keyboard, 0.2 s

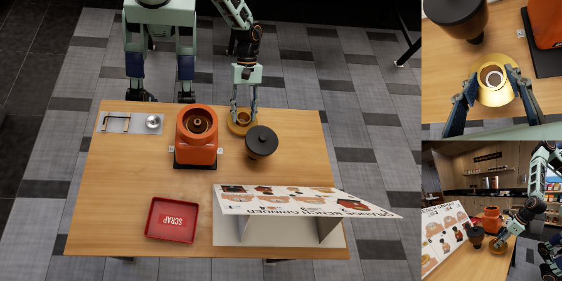R 181 792 518, 6 80 -59, -99 0 -11, 55. Base. Camera 850, 7 89 46, 100 -8 0

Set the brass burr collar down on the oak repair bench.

> f2 s1 z11
